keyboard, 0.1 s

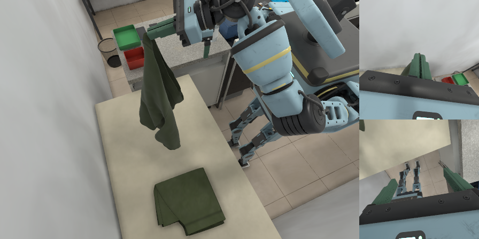R 86 599 716, 0 100 0, -24 0 97, 110. L -77 305 420, -94 34 3, 0 -9 100, 2. Base. Camera 1041, -3 88 48, 100 3 0

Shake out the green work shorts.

L> z2
